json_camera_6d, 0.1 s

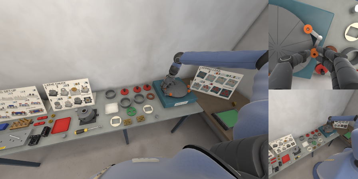R 336 -13 966, -4 64 77, -91 29 -29, 14, tips 0 -18 176, 15 18 178, -15 18 178. Base. Head -12 46. Camera 851, 0 -69 -72
{"arm": {"position": [0.336, -0.013, 0.966], "rotation": [0.408, 0.714, -0.570, -0.912, 0.293, -0.286], "gripper": 0.014, "thumb": [0.000, -0.018, 0.176], "index": [0.015, 0.018, 0.178], "middle": [-0.015, 0.018, 0.178]}, "base": [0.000, 0.000, 0.000], "head": [-0.211, 0.803]}

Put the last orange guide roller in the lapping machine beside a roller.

{"arm": {"position": [0.336, -0.006, 0.974], "rotation": [0.408, 0.715, -0.568, -0.912, 0.293, -0.286], "gripper": 0.000, "thumb": [0.000, -0.006, 0.171], "index": [0.015, 0.007, 0.174], "middle": [-0.015, 0.008, 0.174]}, "base": [0.000, 0.000, 0.000], "head": [-0.208, 0.804]}
